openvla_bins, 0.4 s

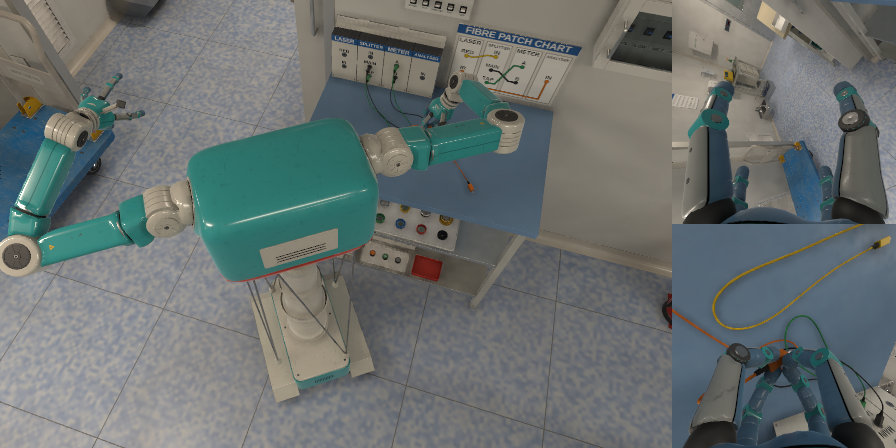R 315 -336 1652, -36 45 82, -49 -84 24, 9, tips 0 -15 120, 7 0 117, 0 7 117, -13 0 121. L -582 -320 1261, 11 -53 84, 91 38 13, 126, tips 0 73 123, 73 0 123, 0 -73 123, -73 0 123. Base. Camera 1364, -1 -49 -87

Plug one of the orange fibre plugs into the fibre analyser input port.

122 111 134 130 155 178 0 128 128 128 128 128 128 128 128 128 128 128 128 128 128 128 128 128 128 255 128 128 128 128 128 128 128 128 128 128 128 128 128 128 128
